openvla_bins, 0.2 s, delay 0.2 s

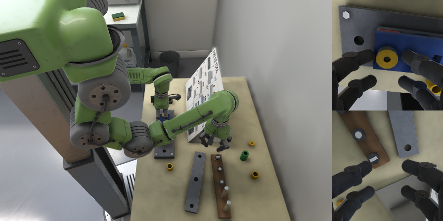R 196 135 883, 5 64 77, -89 -33 33, 35, tips 18 -26 146, 18 25 146, -18 25 146, -18 -26 147. L -24 23 1086, -2 64 77, 8 77 -64, 32, tips 18 24 147, 18 -24 146, -18 -22 146, -18 22 146. Base. Camera 927, -5 -64 -77

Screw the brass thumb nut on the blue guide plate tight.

128 128 128 128 128 128 70 128 128 128 128 128 128 128 128 128 128 128 128 132 131 126 124 72 61 64 128 128 128 128 128 128 128 128 128 128 128 128 128 128 128
